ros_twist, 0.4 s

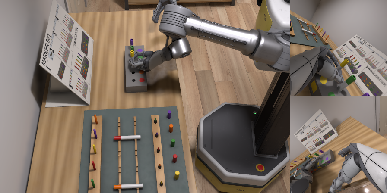R 526 -187 139, -2 90 -43, 91 -16 -38, 104, tips 9 -10 133, 25 112 135, 6 113 135, -11 113 131. L 658 61 85, 93 -25 -28, -26 -97 0, 2, tips 18 -38 122, 19 -64 124, 7 -48 70, -11 -45 62. Base. Camera 460 1104 1145, 8 -62 -78, -99 -13 0

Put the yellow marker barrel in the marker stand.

right_twist: {linear: {x: 0.000, y: 0.000, z: 0.000}, angular: {x: 0.00, y: 0.00, z: 0.00}}
right_gripper: {position: 0.104}
right_thumb: {thumb_x: 0.000, thumb_y: 0.000, thumb_z: 0.000}
right_index: {index_x: 0.000, index_y: 0.000, index_z: 0.000}
right_middle: {middle_x: 0.000, middle_y: 0.000, middle_z: 0.000}
right_ring: {ring_x: 0.000, ring_y: 0.000, ring_z: 0.000}
left_twist: {linear: {x: 0.001, y: 0.001, z: -0.023}, angular: {x: 0.00, y: 0.00, z: 0.00}}
left_gripper: {position: 0.000}
left_thumb: {thumb_x: 0.000, thumb_y: 0.002, thumb_z: 0.002}
left_index: {index_x: 0.000, index_y: 0.000, index_z: 0.000}
left_middle: {middle_x: 0.000, middle_y: 0.000, middle_z: 0.000}
left_ring: {ring_x: 0.000, ring_y: 0.000, ring_z: 0.000}
cmd_vel: {linear: {x: 0.000, y: 0.000}, angular: {z: 0.000}}
